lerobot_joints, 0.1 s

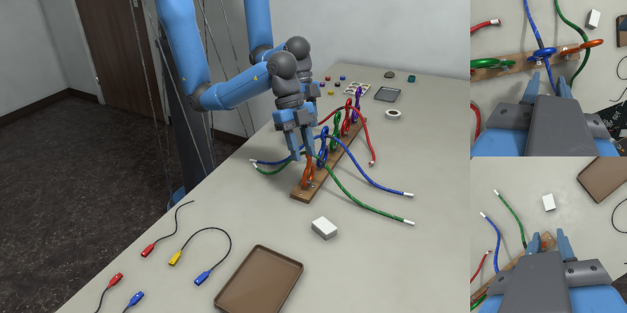R joints 4 5 119 -11 -99 23, 517 -286 926, 39 -21 -90, -51 -86 -2, 33. L joints -40 7 110 1 -90 21, 450 -100 902, 35 -31 -89, -37 -91 17, 35. Torso joints 675. Base. Camera 813 -991 1442, -48 67 -56, 83 55 -6
{"right_j1.pos": 3.7, "right_j2.pos": 4.6, "right_j3.pos": 119.2, "right_j4.pos": -10.9, "right_j5.pos": -99.4, "right_j6.pos": 23.2, "right_grip.pos": 35, "left_j1.pos": -40.2, "left_j2.pos": 7.5, "left_j3.pos": 110.4, "left_j4.pos": 0.7, "left_j5.pos": -90.1, "left_j6.pos": 20.7, "left_grip.pos": 37, "t1.pos": 675.1, "forward.pos": 0.0, "left.pos": 0.0, "turn_left.pos": 0.0}

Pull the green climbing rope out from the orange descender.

{"right_j1.pos": 12.0, "right_j2.pos": 2.9, "right_j3.pos": 123.8, "right_j4.pos": -7.3, "right_j5.pos": -102.8, "right_j6.pos": 16.3, "right_grip.pos": 37, "left_j1.pos": -45.5, "left_j2.pos": 12.4, "left_j3.pos": 102.0, "left_j4.pos": -0.5, "left_j5.pos": -86.1, "left_j6.pos": 22.8, "left_grip.pos": 37, "t1.pos": 675.1, "forward.pos": 0.0, "left.pos": 0.0, "turn_left.pos": 0.0}
